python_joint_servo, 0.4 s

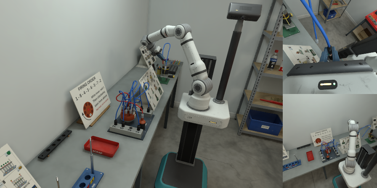R joints 119 29 87 -40 91 97, -303 -364 1207, -38 63 -68, 54 75 39, 13. Torso joints 589. Base. Camera 1408 -61 1716, -86 -24 -45, -30 95 6
arm.servo_j([2.074, 0.511, 1.526, -0.694, 1.596, 1.693])
arm.gripper.move(0.013)
torso.move(0.589)
base.move(0.000, 0.000, 0.000)

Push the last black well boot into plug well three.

arm.servo_j([2.074, 0.511, 1.526, -0.695, 1.596, 1.693])
arm.gripper.move(0.000)
base.move(0.104, 0.000, 0.000)
